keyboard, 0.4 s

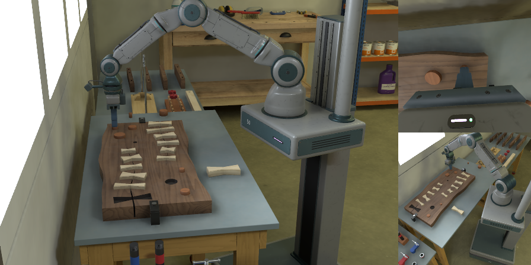R -318 661 1791, -1 100 0, -15 0 99, 0. Base. Camera 723, 0 36 93, 100 0 0

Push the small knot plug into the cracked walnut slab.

> r24 w1
